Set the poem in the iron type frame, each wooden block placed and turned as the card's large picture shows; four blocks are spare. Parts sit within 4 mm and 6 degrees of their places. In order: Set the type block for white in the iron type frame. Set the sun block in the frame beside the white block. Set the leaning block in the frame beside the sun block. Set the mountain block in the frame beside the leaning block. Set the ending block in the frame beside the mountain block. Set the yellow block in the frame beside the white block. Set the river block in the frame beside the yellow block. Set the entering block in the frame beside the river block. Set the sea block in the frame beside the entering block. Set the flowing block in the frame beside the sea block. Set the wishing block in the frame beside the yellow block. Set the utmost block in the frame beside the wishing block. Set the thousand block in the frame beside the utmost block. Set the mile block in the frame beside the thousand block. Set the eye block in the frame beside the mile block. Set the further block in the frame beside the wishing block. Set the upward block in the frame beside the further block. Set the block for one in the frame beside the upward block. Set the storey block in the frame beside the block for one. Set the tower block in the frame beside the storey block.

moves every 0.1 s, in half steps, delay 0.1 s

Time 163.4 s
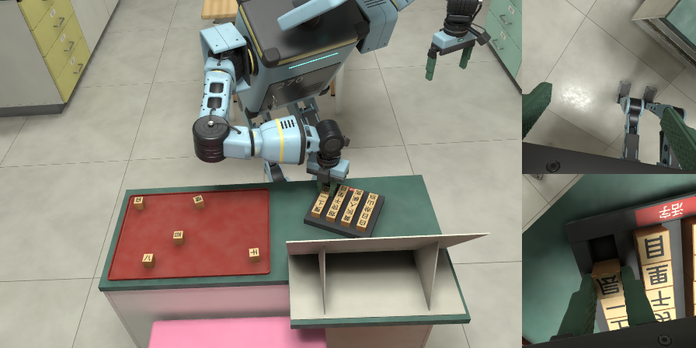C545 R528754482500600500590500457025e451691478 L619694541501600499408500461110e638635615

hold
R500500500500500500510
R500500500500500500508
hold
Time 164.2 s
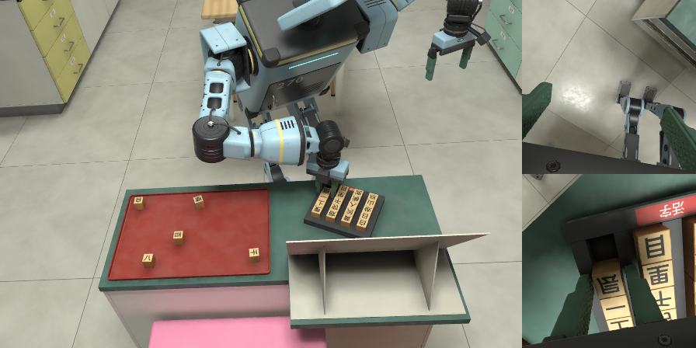C545 R528753482500600500590500457033e451691478 L619694541501600499408500461110e638635615

R488456501500504500500
R471472500500508500500e471478502
R443484500500512500500
R414494501500518500500
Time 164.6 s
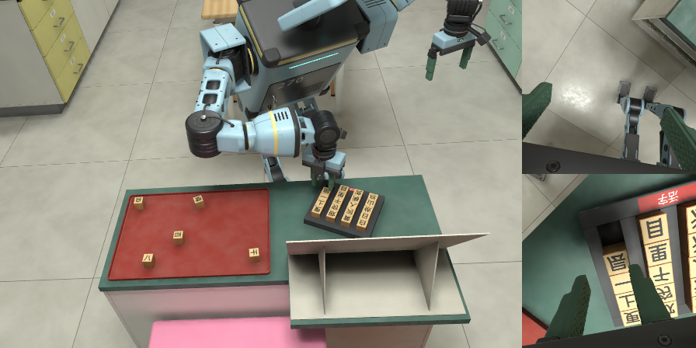C545 R524745482500600499588500453040e448687478 L619694541501600499408500461110e638635615

R393500500500524500500
R379500500502528501500
R375500500502530501500
R372500501500530500500e379496564
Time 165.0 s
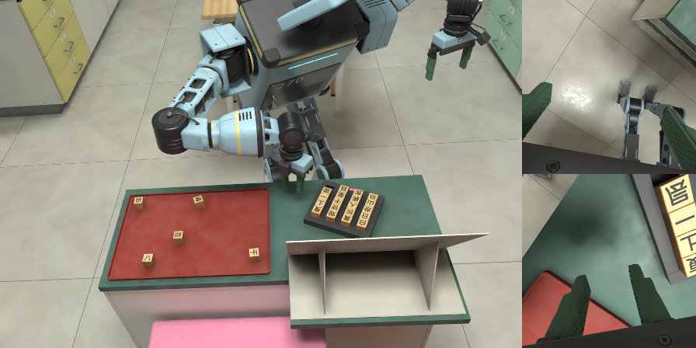C545 R500745482500600500578500438040e426687484 L619694541501600499408500461110e638635615

R372500501500530500500e385496575
R375500500502528501500e391502585
R375500500502528501500e401502593
R375502500501528503500
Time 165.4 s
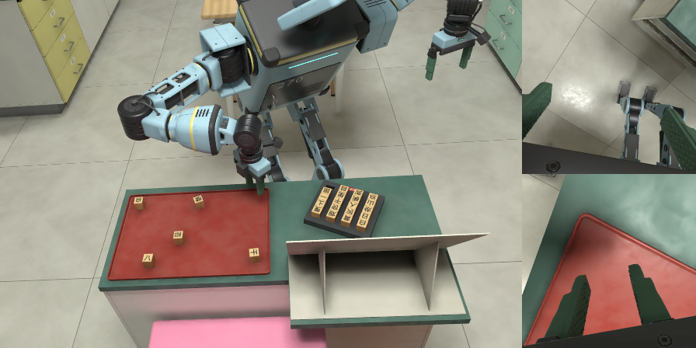C545 R472745482501600500563500422040e400687500 L619694541501600499408500461110e638635615

R375504500499530502500
R377506501500528500500
R387510502500526500500
R403512500499522502500
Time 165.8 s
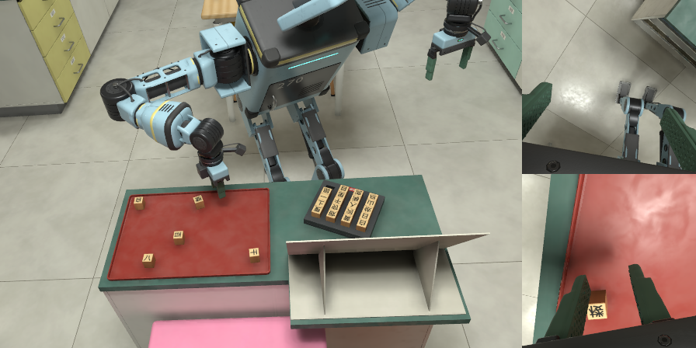C545 R445746482501600500545500410040e382687523 L619694541501600499408500461110e638635615

R432514500501516503500
R459514499502510501500
R480510500500504500500
hold
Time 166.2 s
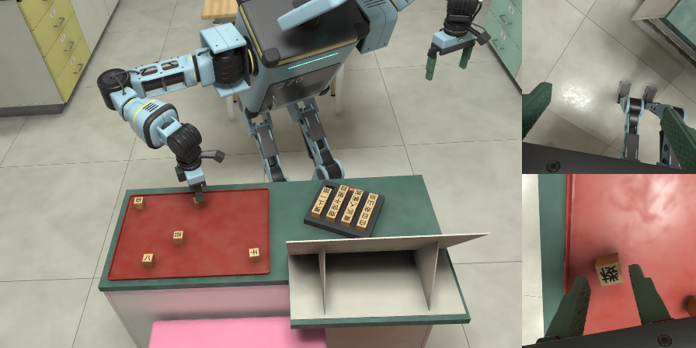C545 R432749482500600501534500406040e377687536 L619694541501600499408500461110e638635615

hold
hold
hold
R499522497
R497544497
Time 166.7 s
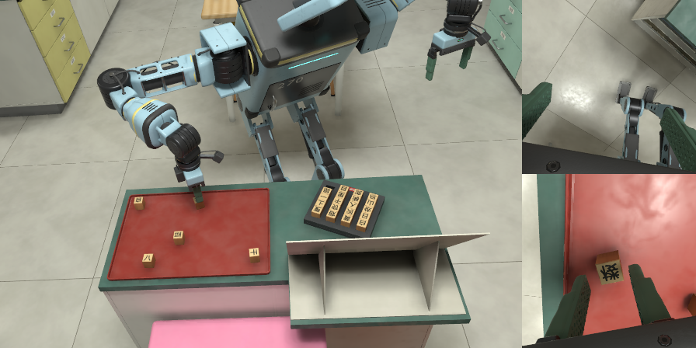C545 R432749482500600500535500406040e377686537 L619694541501600499408500461110e638635615

R498540499
R500522500500500500460
hold
hold
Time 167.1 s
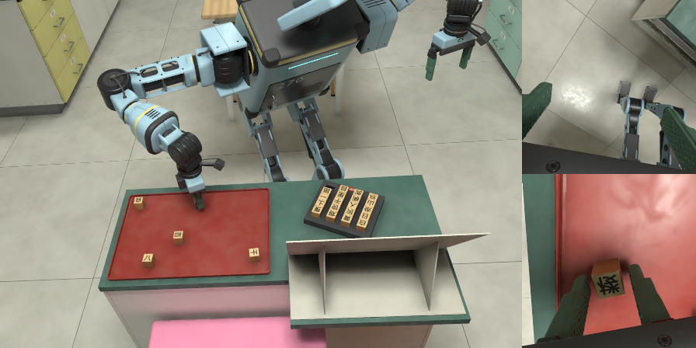C545 R432756482500600500535500406034e377687535 L619694541501600499408500461110e638635615

hold
R498496499
R500480500e498506504
R500462500e495506506
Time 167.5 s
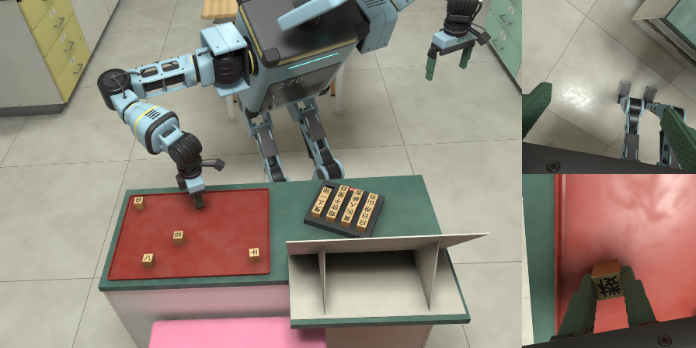C545 R431756482500600500535500406025e377686535 L619694541501600499408500461110e638635615

R500450500e498504505
R504448500
R515458500500498500500
R532468501500492500500
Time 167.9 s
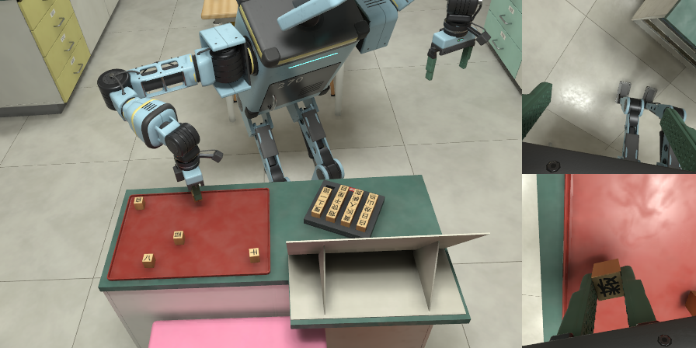C545 R432746482500600500535500406025e377687537 L619694541501600499408500461110e638635615

R560480503500486500500
R587488506500482500500
R610494508500476500500
R626500509500472500500
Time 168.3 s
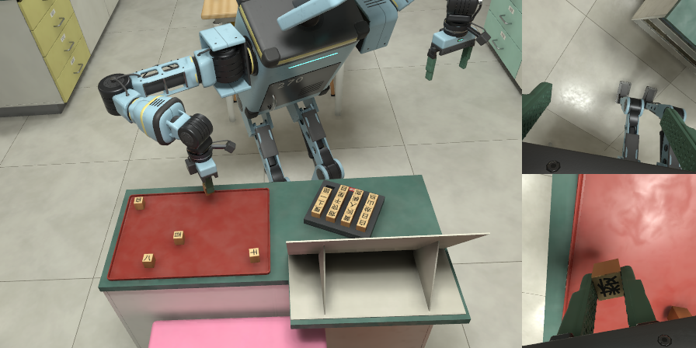C545 R444741483500600500543500410025e380687527 L619694541501600499408500461110e638635615

R632502509500470500500
R632500509500472500500e591496390
R632500509501472498500e606490397
R632500509501470498500e615490407
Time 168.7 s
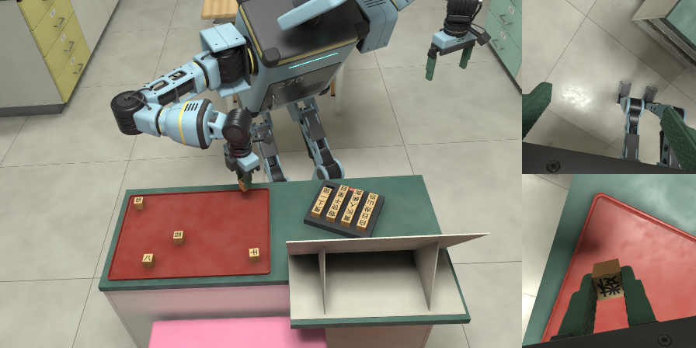C545 R472741485499600500561500421025e397686503 L619694540501600499408500461110e638635615

R630500508500470500500e625496418
R635500508500472500500e631498430
R632502509501472498500e628500446
R629500510499472497500e626500460
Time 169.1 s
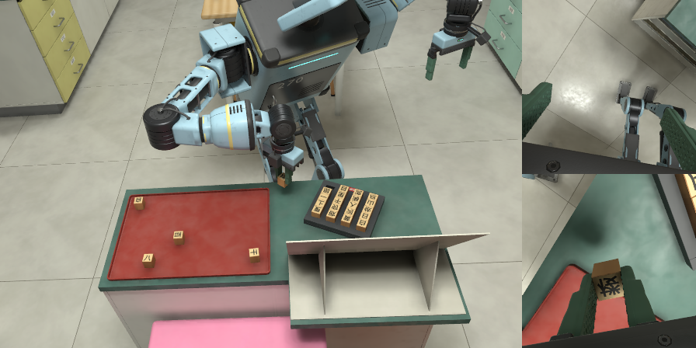C545 R501741487499600500577501436025e424685484 L619694541501600499408500461110e638635615

R617504509499474497500e617502474
R602508507498476499500e601502484
R571514504500484500500
R541518501500490500500
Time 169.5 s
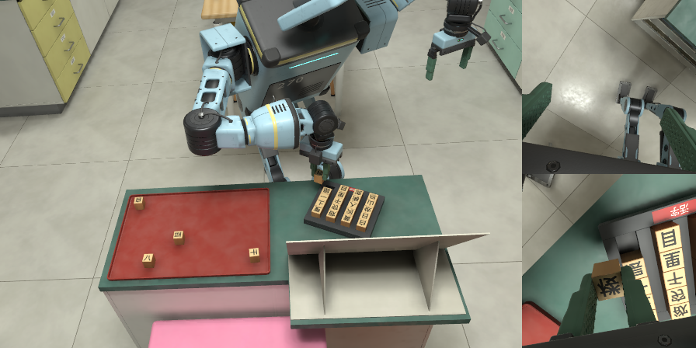C545 R526742489499600500588501453025e450685478 L619694541501600499408500461110e638635615

R517532501
R504542502
R500530500
hold
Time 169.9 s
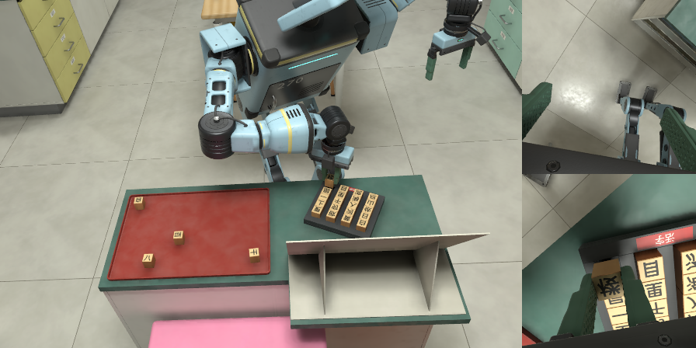C545 R532749490499600500590501457025e456689478 L619694541501600499408500461110e638635615

hold
hold
R497500497
R496504494
R497506492
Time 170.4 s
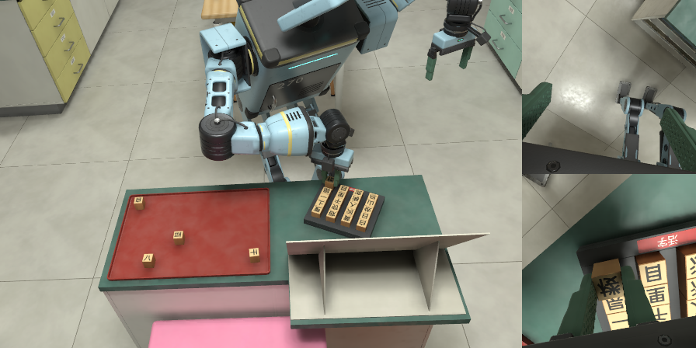C545 R532750489499600500590501457025e455689478 L619694541501600499408500461110e638635615

R498508495
R499510497
R498512499
R500512500
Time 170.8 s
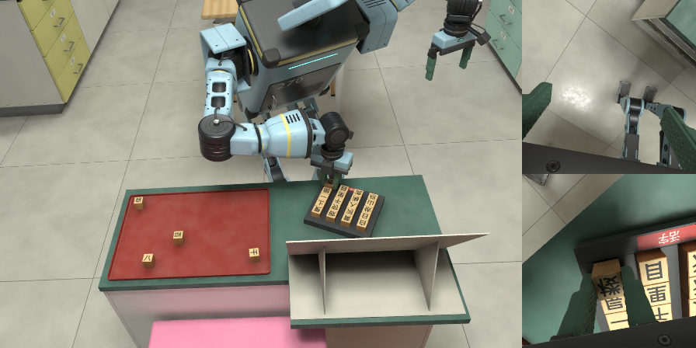C545 R531752488499600500590501457025e455690478 L619694541501600499408500461110e638635615

R500514500
R500512500
hold
hold
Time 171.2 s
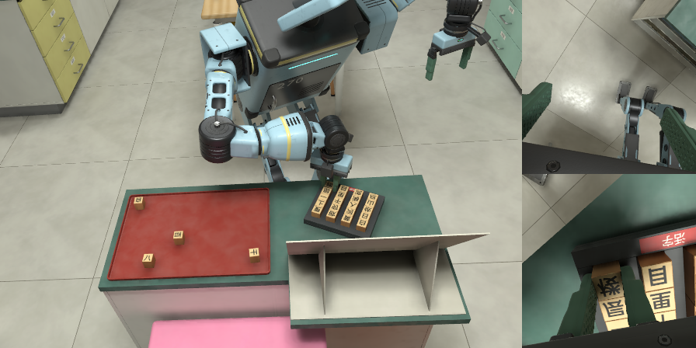C545 R531754488499600500590501456025e455692478 L619694541501600499408500461110e638635615

R500502500500500500510
R500502500500500500508
hold
hold
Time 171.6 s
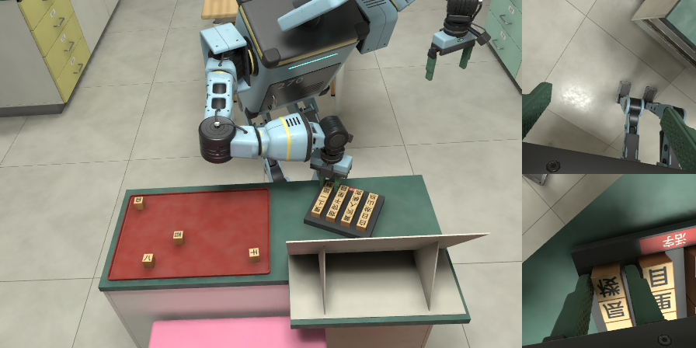C545 R531755488499600500590501456033e455692478 L619694541501600499408500461110e638635615

R500496500
R500474500
R502452501500500500540
R507454499500500500540
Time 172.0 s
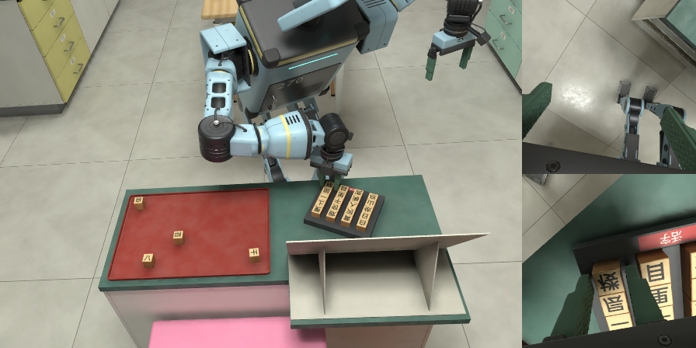C545 R531751488500600500590500457035e455691478 L619694541501600499408500461110e638635615

R516460494500500500540
R529446489500500500540
R542422484500500500539e540452503
R553400480
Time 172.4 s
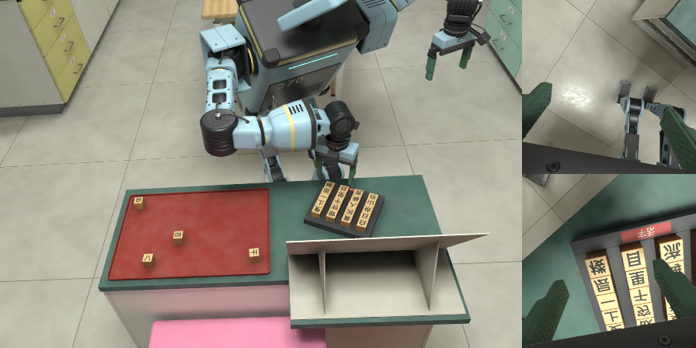C545 R536739487500600500590500456093e458686478 L619694540501600499408500461110e638635615

R558388478
R556396479
R548410482
R534436487
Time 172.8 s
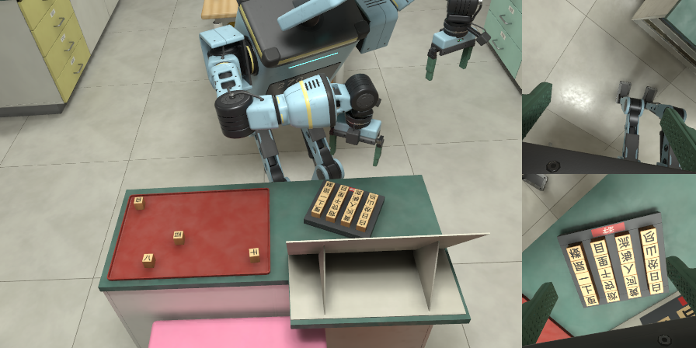C545 R547717482499600500590501456110e469674480 L619694541501600499408500461110e638635615

R521462492
R511482496
hold
hold
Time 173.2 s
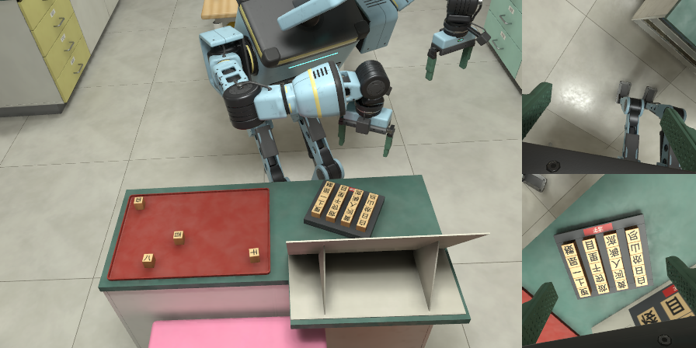C545 R551709481499600500590501457110e475669482 L619694541501600499408500461110e638635615

hold
hold
hold
hold
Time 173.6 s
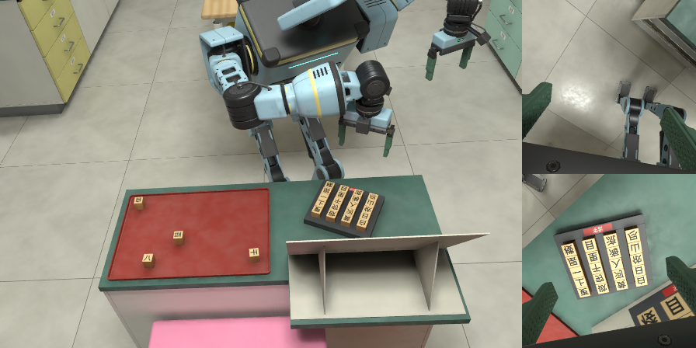C545 R551709481499600500590501457110e475669482 L619694541501600499408500461110e638635615

hold
hold
hold
hold
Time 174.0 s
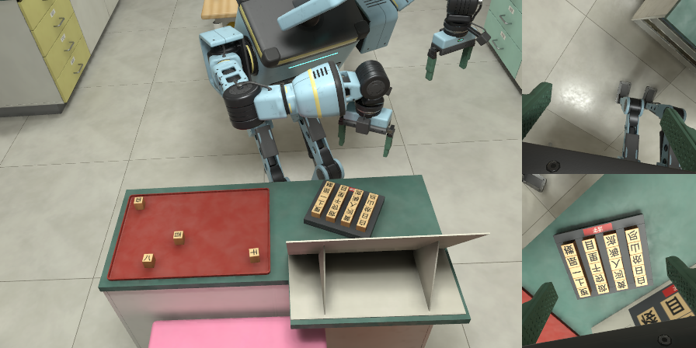C545 R551709481499600500590501457110e475669482 L619694541501600499408500461110e638635615

done
